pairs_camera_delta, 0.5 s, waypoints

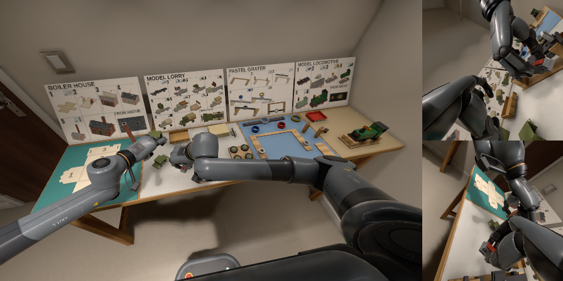R -110 105 611, 5 50 86, -96 -22 19, 13, tips 17 33 123, 25 62 125, 6 62 124, -13 40 60. L -228 32 631, 2 6 100, -62 78 -4, 26, tips 17 -17 107, 27 -75 109, 6 -44 75, -13 -40 67. Base. Camera 608, 0 -67 -74

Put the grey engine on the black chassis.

R: position x=+51 y=-20 z=-12 rotation rx=+0.1 ry=-15.2 rz=-16.1 grip=-12 thumb thumb_x=+2 thumb_y=+18 thumb_z=-6 index index_x=-1 index_y=-10 index_z=-3 middle middle_x=+0 middle_y=-10 middle_z=-4 ring ring_x=+0 ring_y=+1 ring_z=-3 | L: position x=+1 y=+0 z=+0 grip=-1 thumb thumb_x=+0 thumb_y=+0 thumb_z=+0 index index_x=+0 index_y=+0 index_z=+0 middle middle_x=+0 middle_y=+0 middle_z=+0 ring ring_x=+0 ring_y=+0 ring_z=+0 | base forward=+0 left=+0 turn_left=+0.0
